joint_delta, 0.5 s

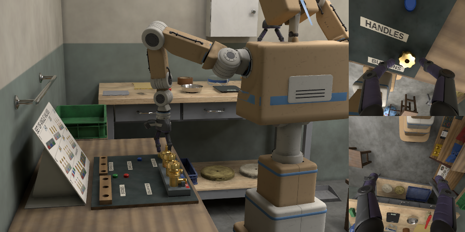R joints 156 -13 -146 64 -63 85 63, 393 -114 452, 0 0 -100, 0 100 0, 126, tips 0 -74 146, 0 74 147. L joints -41 125 -19 125 -22 -7 -38, 207 482 38, 0 1 -100, 97 24 0, 53, tips 0 35 146, 0 -34 146. Torso joints 517. Base. Camera -1484 967 609, 93 -29 -23, -30 -95 1

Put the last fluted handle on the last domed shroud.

L469488520486503490494468t500476495i500532491 B500500500
